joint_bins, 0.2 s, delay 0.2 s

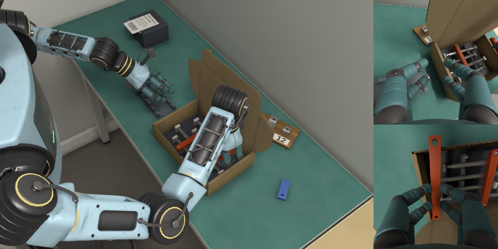R joints 48 7 -45 76 37 -107 -59, 519 -59 897, 0 -1 -100, -20 98 -1, 10, tips 19 -13 130, 19 13 130, -19 14 130, -19 -13 130. L joints -22 55 -8 137 27 -48 138, 435 214 913, 68 -29 -67, -10 -95 31, 26, tips 18 21 131, 19 -21 131, -19 -21 131, -19 21 131. Torso joints 733. Base. Camera 232 -585 1777, 20 59 -78, 94 -33 -1

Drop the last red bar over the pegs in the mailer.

131 121 125 112 127 139 123 0 128 128 128 128 128 128 128 128 128 128 128 128 129 128 127 128 128 127 128 59 128 128 128 128 128 128 128 128 128 128 128 128 128 128 128 128
